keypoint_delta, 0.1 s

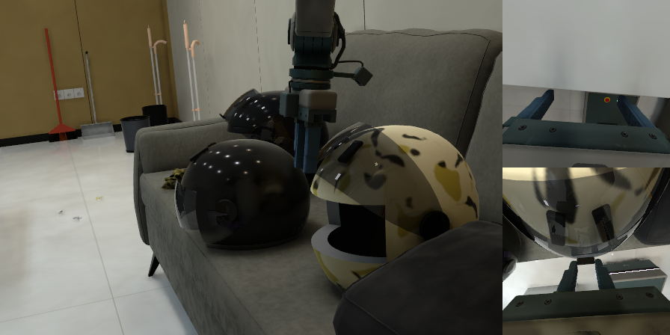R 70 228 959, -13 99 -4, 29 0 -96, 30. L -855 102 799, 0 100 0, 94 0 33, 110. Camera 469, -2 23 97, 100 8 0

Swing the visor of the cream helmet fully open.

R502499501496501514505501486 L500500500
